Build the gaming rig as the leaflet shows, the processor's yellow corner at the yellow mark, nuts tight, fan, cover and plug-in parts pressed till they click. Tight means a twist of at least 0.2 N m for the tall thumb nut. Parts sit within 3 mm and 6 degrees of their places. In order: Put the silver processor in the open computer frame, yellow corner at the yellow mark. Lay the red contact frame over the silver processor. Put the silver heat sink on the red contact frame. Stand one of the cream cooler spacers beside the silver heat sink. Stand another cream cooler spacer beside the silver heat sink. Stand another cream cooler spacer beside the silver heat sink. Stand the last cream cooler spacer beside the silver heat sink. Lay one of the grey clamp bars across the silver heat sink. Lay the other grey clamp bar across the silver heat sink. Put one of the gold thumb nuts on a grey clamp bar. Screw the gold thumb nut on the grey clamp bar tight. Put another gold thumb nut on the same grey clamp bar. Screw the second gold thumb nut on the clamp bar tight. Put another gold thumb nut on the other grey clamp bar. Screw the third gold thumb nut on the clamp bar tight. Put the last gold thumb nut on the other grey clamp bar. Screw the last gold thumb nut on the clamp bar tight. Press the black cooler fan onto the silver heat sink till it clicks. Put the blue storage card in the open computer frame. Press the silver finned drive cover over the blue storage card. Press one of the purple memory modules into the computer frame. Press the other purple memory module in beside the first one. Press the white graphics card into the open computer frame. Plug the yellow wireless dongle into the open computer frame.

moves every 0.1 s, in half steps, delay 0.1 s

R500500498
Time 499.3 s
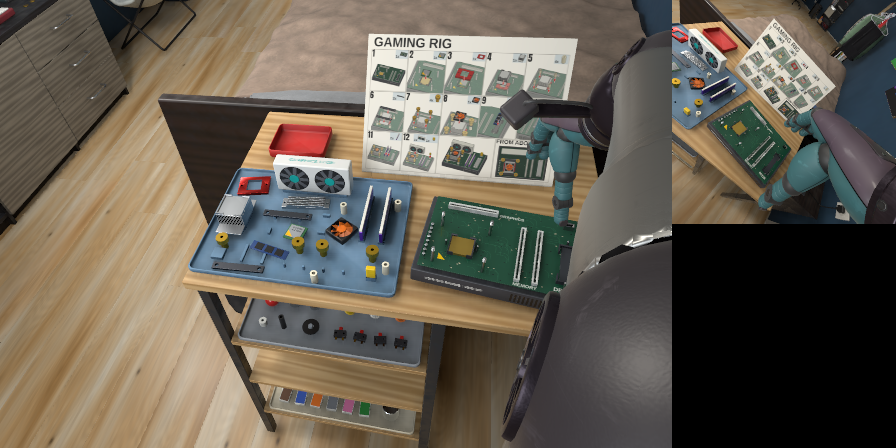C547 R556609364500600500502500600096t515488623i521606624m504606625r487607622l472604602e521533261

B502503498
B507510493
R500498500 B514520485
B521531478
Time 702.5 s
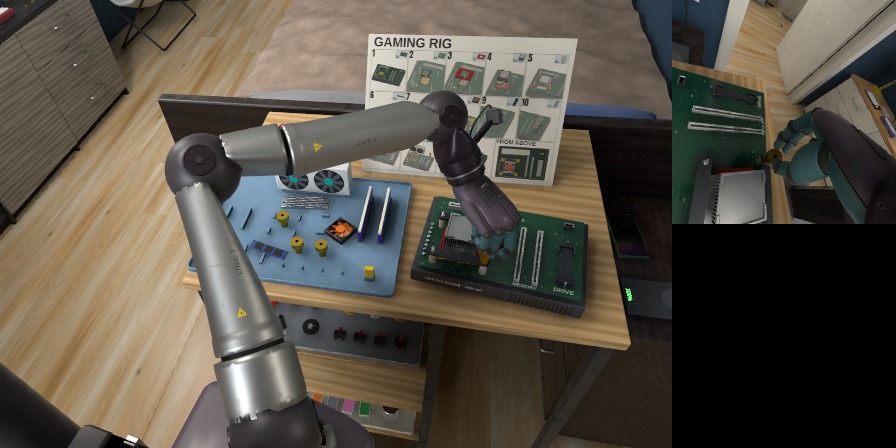C547 R550662384498600500574501433012t515533625i524560625m506562626r490541566l479539559e446606375

R498498497501360497500
R500500496501370497500
R501500497502384496500
R501500497503396498500
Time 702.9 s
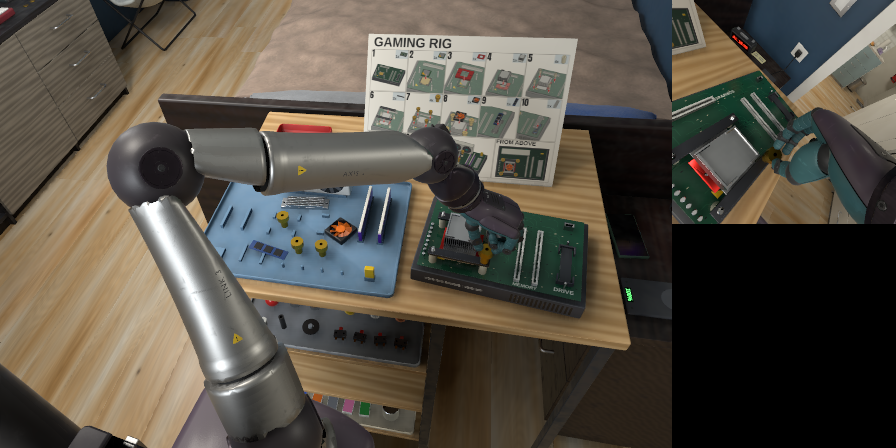C547 R549663384498600499600502507011t515533625i524560625m506560625r490541566l479539559e444584351

R501498497503408498500
R501496497502414499500e595456386
R501494497502418499500
R501496497502420499500
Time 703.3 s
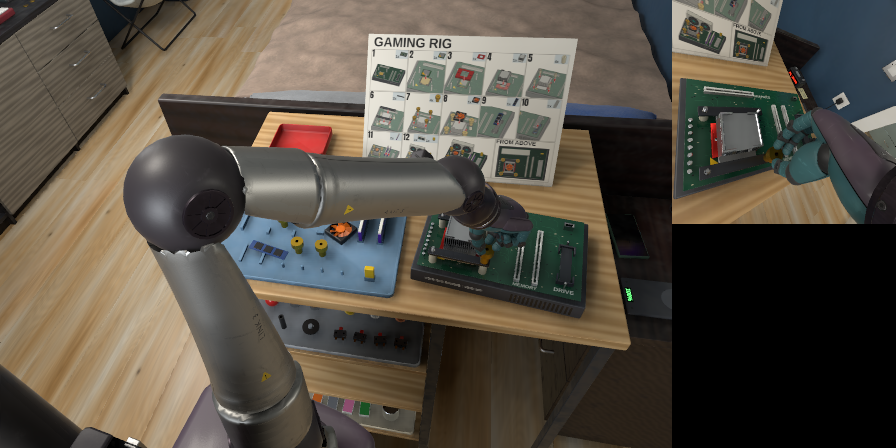C547 R549663384499600499582502557011t515533625i524560625m506560625r490541566l479539559e462570325

R503496498503422498500
R502496499503418498500
R502496499502408499500
R502498499502398499500e553516559
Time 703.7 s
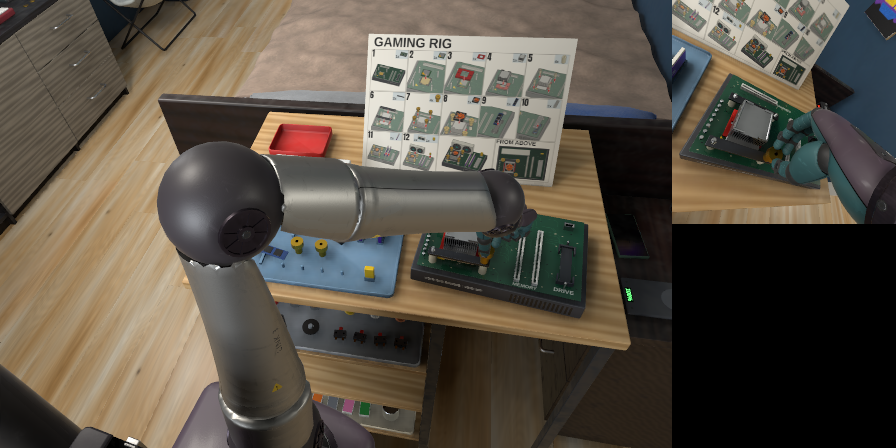C547 R550662384500600499548501588011t515533625i524560625m506560625r490541566l479539559e471569321

R502498499503382501500
R503500501503366501500
R502500499501354502500
R502502499501348502500
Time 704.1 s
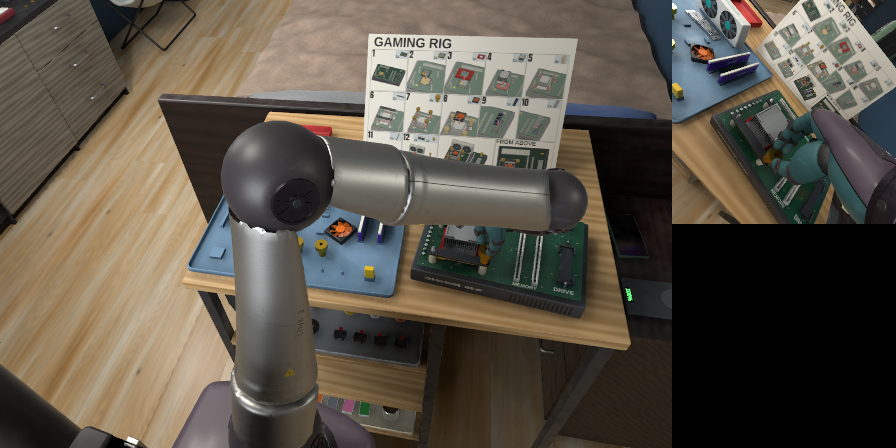C547 R550662384501600500481500598011t515533625i524560625m506560625r490541566l479539559e481572331

R501502497499348503500e597562574
R500502496499348503500
R500506496498378501500
R500514496498426501500
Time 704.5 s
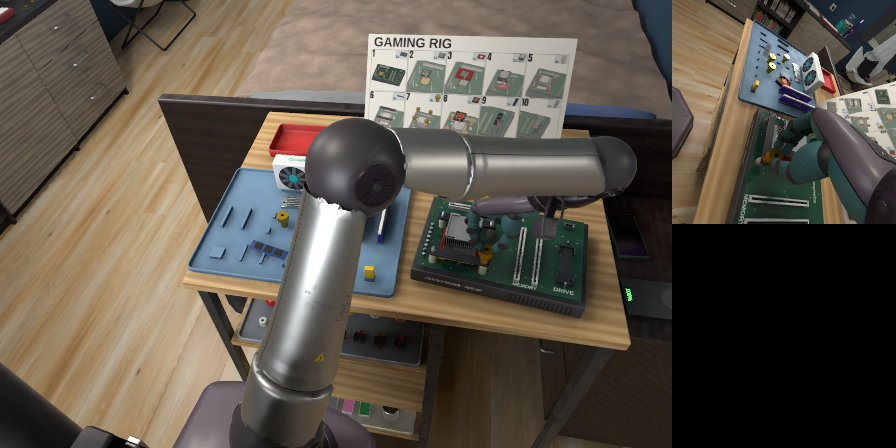C547 R550662385501600501412500548011t515533625i524560625m506560625r490541566l479539559e497581343

R500516496498500501500
R498512497498570501500e471482492
R500508496498620501500e441462473
R500508496498644501500e418450458
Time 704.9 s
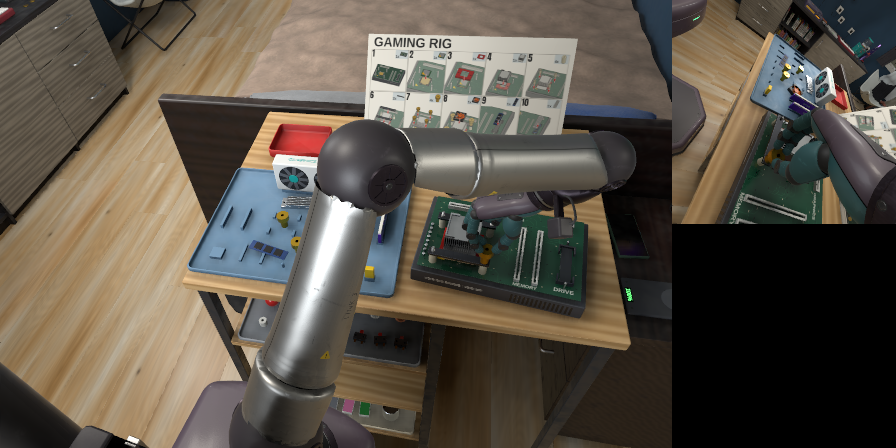C547 R550664384500600501413499549011t515533625i524560625m506559624r490541566l479539559e500583345

R500508496498652501500t500500499m500502502e406446442
R501506495498656501500
R501506495498652501500t500501499m500503503
R501508495498644501500
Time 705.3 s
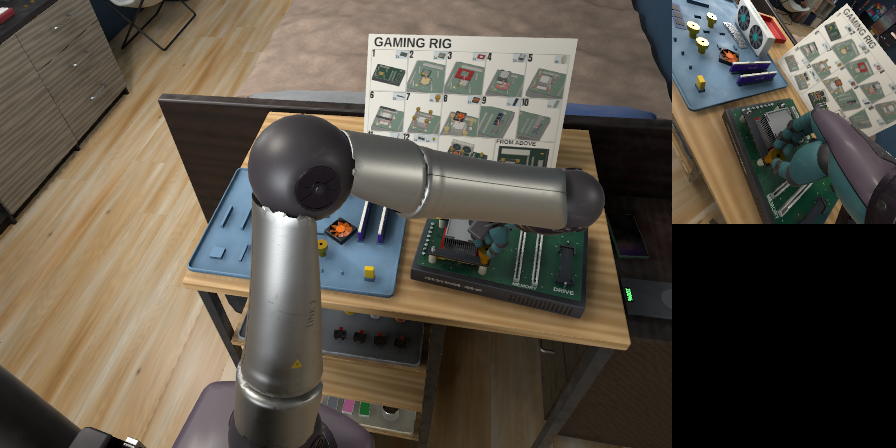C547 R550664385500600500481500598011t515533624i524560625m506558624r490541566l479539559e486575337

R499508494498630501500
R499508494498614501500m500504503
R500508496500600500500t500500501m500505504e443494476
R500510496500590500500i499500500e440504513
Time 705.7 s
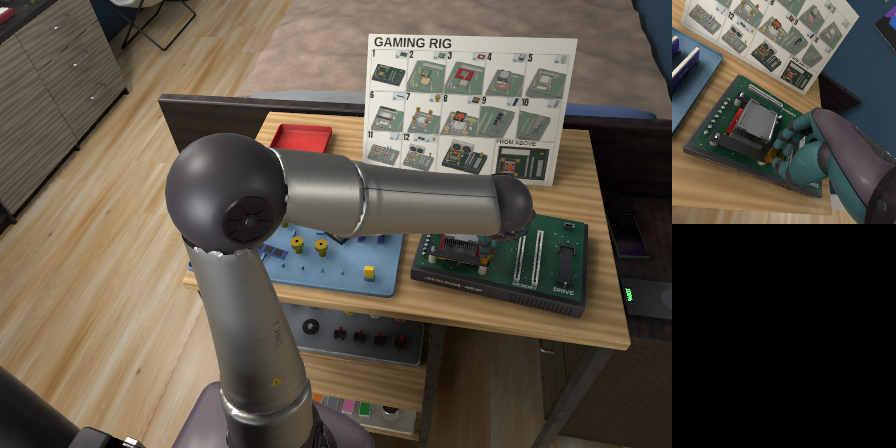C547 R550664384499600500551501586010t515534624i524560625m506558624r490541566l479539559e472569324

R501512497500590500500
R501512497498594501500m500506504
R501510497498598501500i500499500m500508505e381562636
R498508497497604499500t499500499e386582644
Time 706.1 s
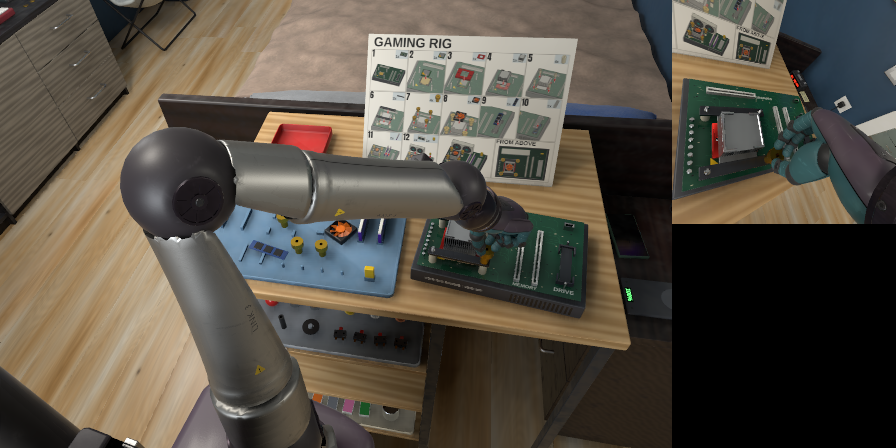C547 R550664385499600500587500549010t515533625i523560625m506556624r490541566l479539559e460571330

R500508496498614501500m500510505e402602646
R500508496498624501500t500501499m500510505e423628657
R501510495498636501500m500511505e453652665
R502510496497646499500i500501500e495658657
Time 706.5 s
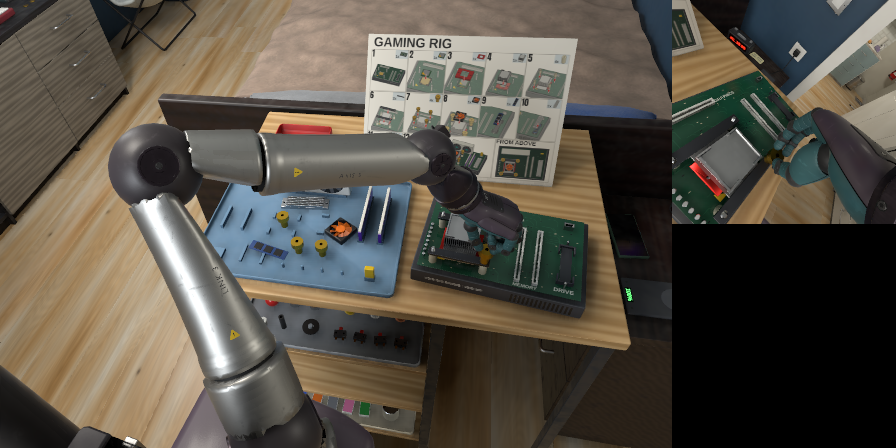C547 R550663385499600500599501486009t515534624i523559625m506557624r490541566l479539559e443586354

R502510496497652499500m500512505e542646638
R501510495500656500500e583624613
R500510496500656500500m501513506e615600589
R500510496500644500500t500500501e626574564
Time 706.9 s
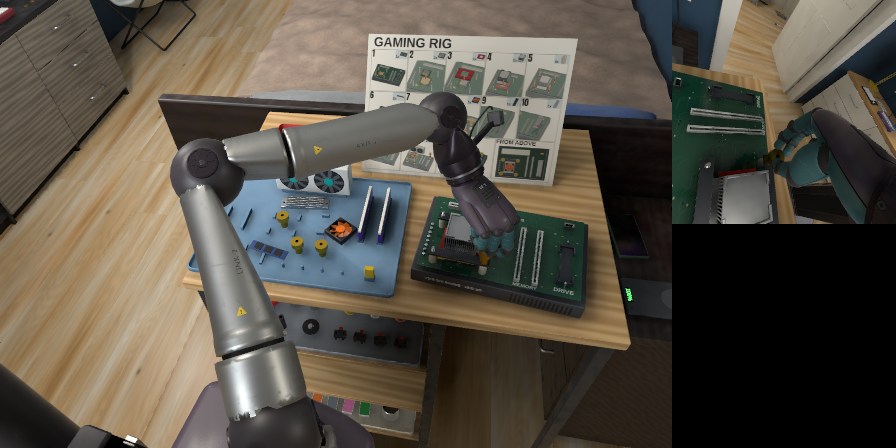C547 R550664385500600500554500416010t515534624i524560625m506557624r490541566l479539559e446610378

R500510496498600501500m501514506e596546538
hold
R498510497501518502500m501514506
Rm500515506
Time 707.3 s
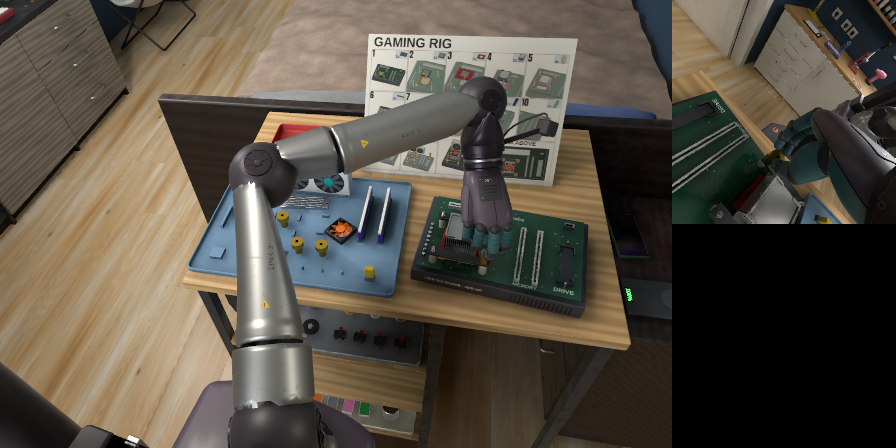C547 R550664385500600499503499400010t514534625i524560625m506558625r490541566l479539559e462619386

hold
Rt501500499m500516506
R497504499
R496496498m500517506
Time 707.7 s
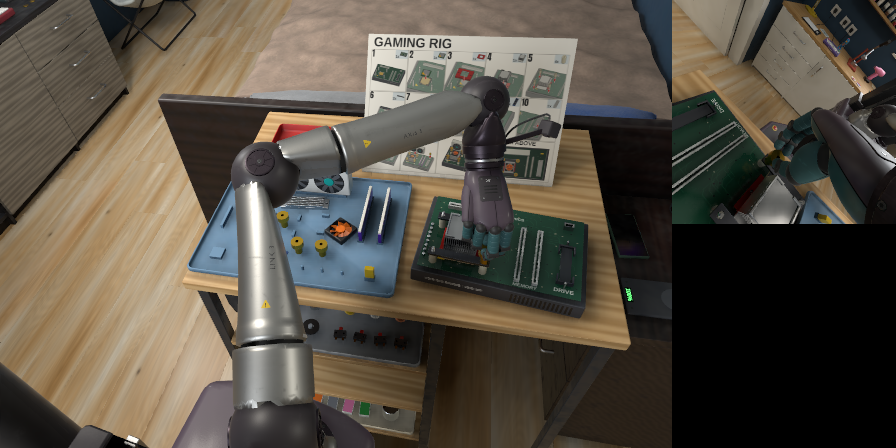C547 R550664385499600500502500400010t515534624i524560625m506558625r490541566l479539559e463619386

R496492498499470498500
R498494497501424497500
R498494497501378497500t500500501m500497499e384446451
R496494498502356499500m500488496
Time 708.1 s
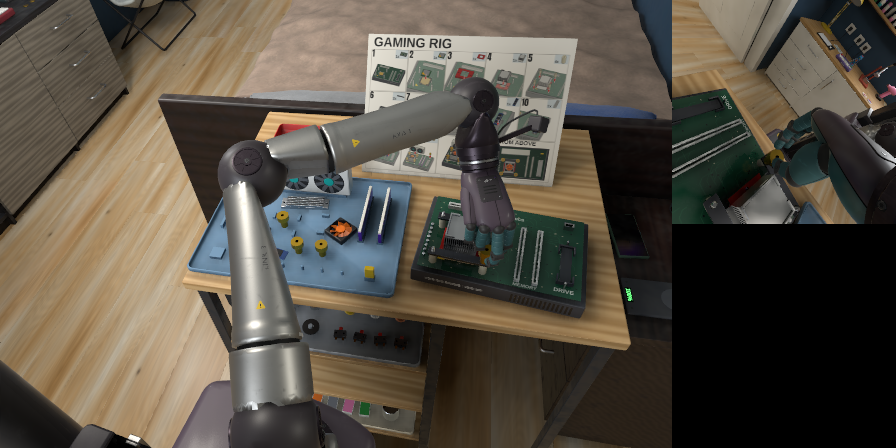C547 R550663385499600500525501403018t515534624i524560625m506574630r490541566l479539559e459617384

R498496497501348497500m500488495
R498496497501348497500m500493497
R500498496500354496500
R500498496500362496500
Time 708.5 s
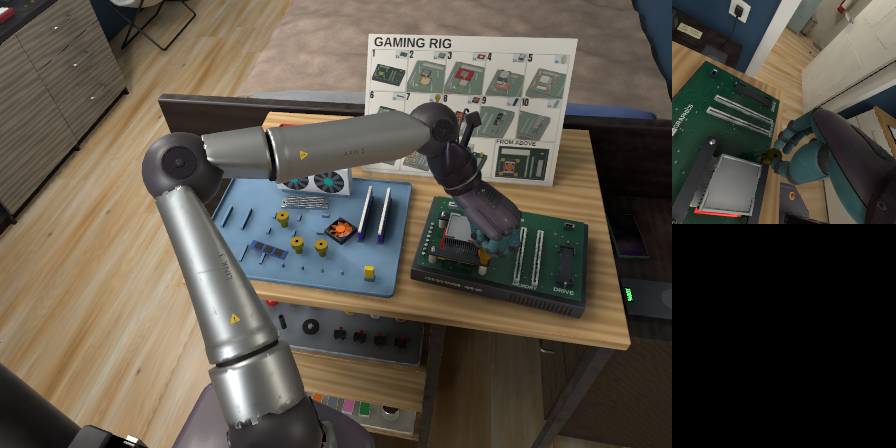C547 R550663384498600500590502456012t515534625i524560625m506561626r490541566l479539559e442601370

R501500497502374496500m500499500
R499500498503388498500
R501500497503400498500
R502498499502408499500e609436361
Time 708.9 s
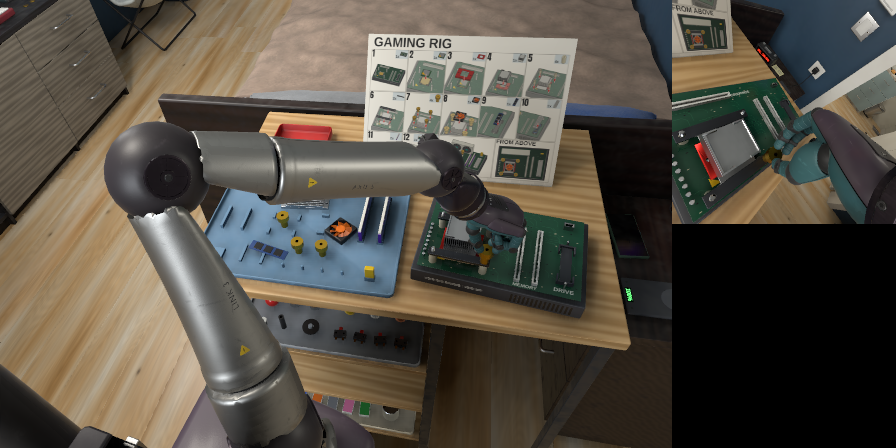C547 R549663384499600499596502526011t515534625i524560625m506560625r490541566l479539559e449578342

R501496497502414499500e593460394
R501496497502420499500
R501496497503422498500
R501496497502424499500
